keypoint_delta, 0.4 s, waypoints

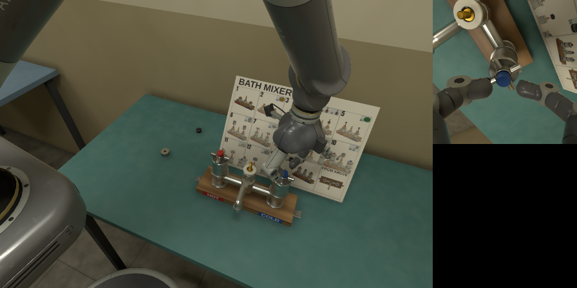R 186 491 405, -1 100 -1, 82 1 57, 28, tips 0 -27 158, 30 123 159, 0 24 160, -30 125 157. Camera 661, 1 70 71, 100 -1 0

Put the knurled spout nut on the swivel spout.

R500484500496500497504500502t500500501i500502498m500500501
